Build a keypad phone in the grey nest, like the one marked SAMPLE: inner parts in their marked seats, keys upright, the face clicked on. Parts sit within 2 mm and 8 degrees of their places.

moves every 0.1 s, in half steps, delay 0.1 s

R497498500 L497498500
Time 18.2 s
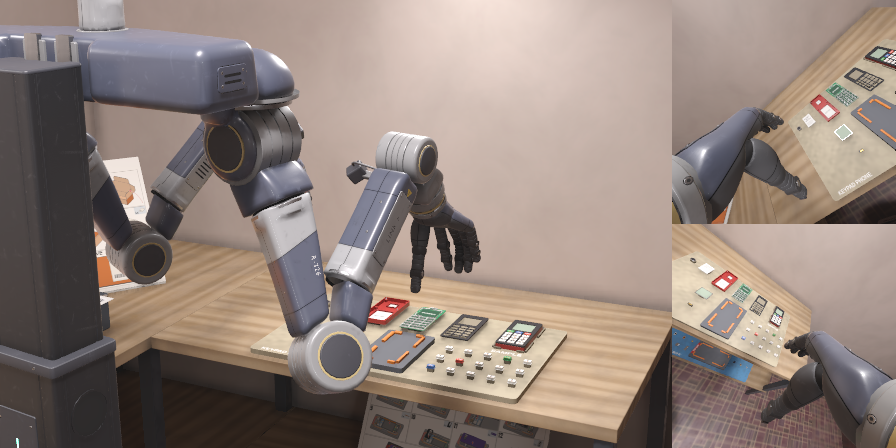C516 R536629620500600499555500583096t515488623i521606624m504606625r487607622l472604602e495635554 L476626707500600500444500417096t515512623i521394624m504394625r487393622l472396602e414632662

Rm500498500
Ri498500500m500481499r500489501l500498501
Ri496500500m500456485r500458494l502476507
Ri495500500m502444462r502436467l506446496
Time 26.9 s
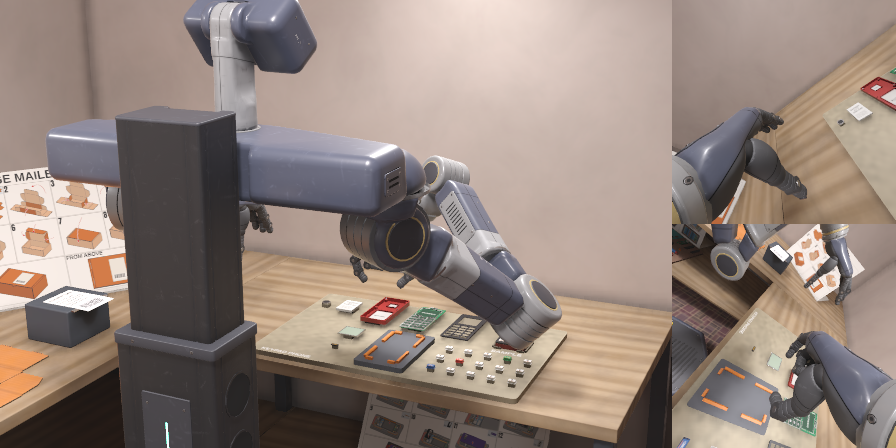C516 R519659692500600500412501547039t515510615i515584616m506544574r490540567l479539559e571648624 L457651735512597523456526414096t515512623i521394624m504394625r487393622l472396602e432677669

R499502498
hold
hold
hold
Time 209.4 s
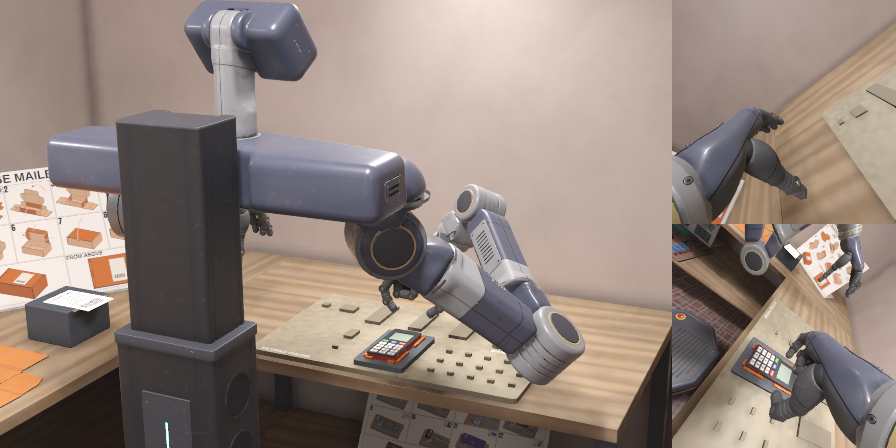C516 R535664673499600501411498546038t515510614i515584616m506544575r490540566l478539559e576652597 L457651735512597523456526414096t515512623i521394624m504394625r487393622l472396602e432677669

R530472453
R516484471
R505492486
hold
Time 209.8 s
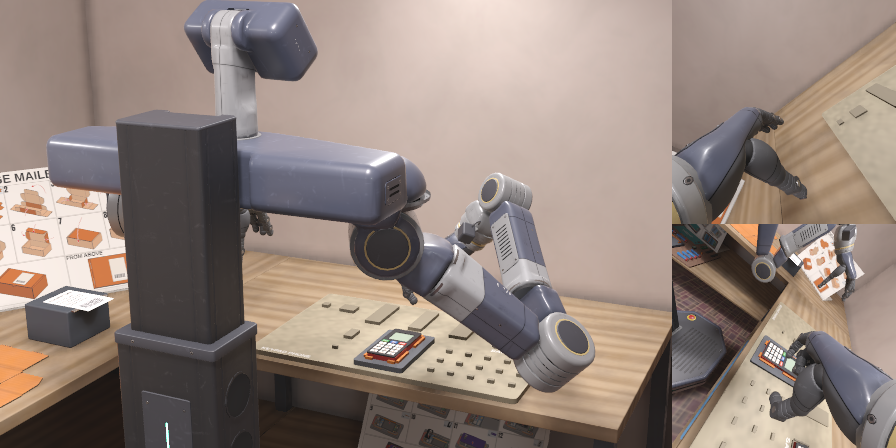C516 R541659663499600501411498546039t515510615i515584616m506544575r490540566l478539559e577651592 L457651735512597523456526414096t515512623i521394624m504394625r487393622l472396602e432677669

hold
hold
R499500498
hold
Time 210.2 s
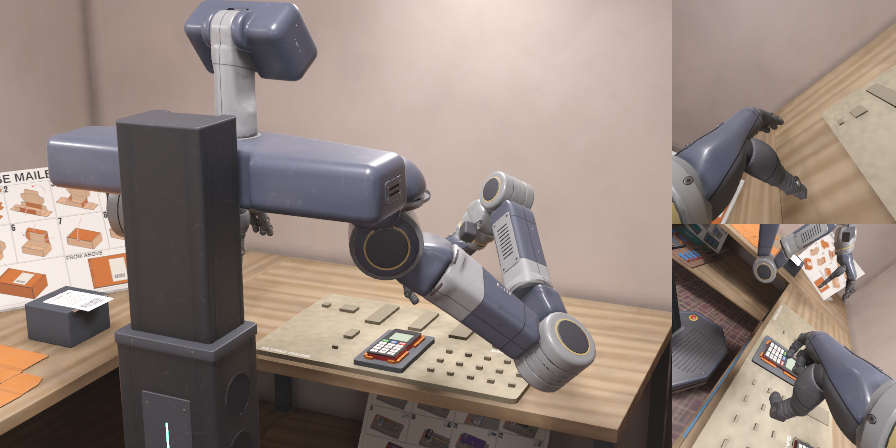C516 R541659663499600501411498546039t515510615i515584616m506544575r490540566l478539559e577651592 L457652735512597523456526414096t515512623i521394624m504394625r487393622l472396602e432677669

hold
hold
hold
hold
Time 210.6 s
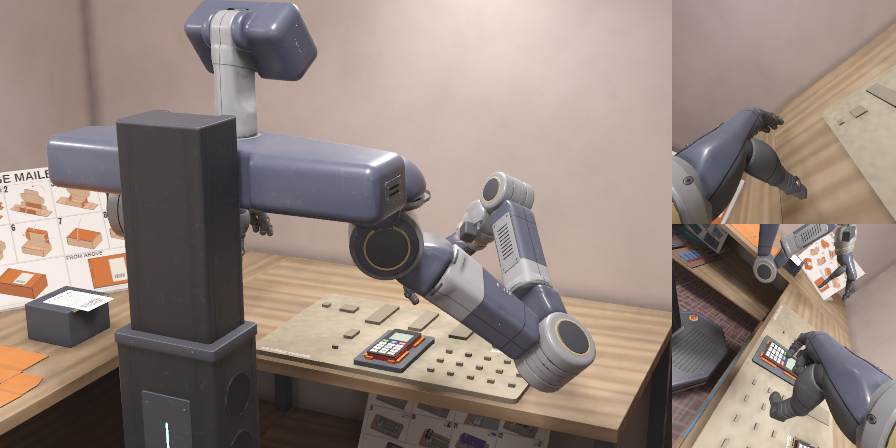C516 R541659663499600501411498546039t515510615i515584616m506544575r490540566l478539559e577651592 L457652735512597523456526414096t515512623i521394624m504394625r487393622l472396602e432677669

hold
hold
hold
hold
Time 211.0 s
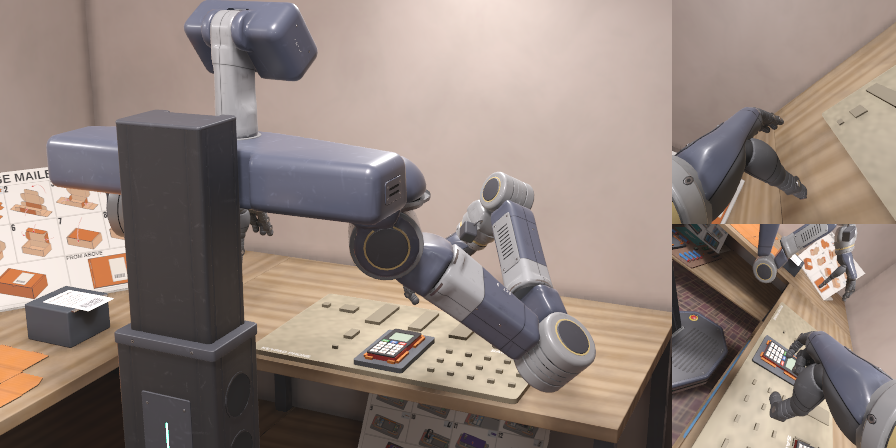C516 R541659663499600501411498546039t515510615i515584616m506544575r490540566l478539559e577651592 L457652735512597523456526414096t515512623i521394624m504394625r487393622l472396602e432677669

done
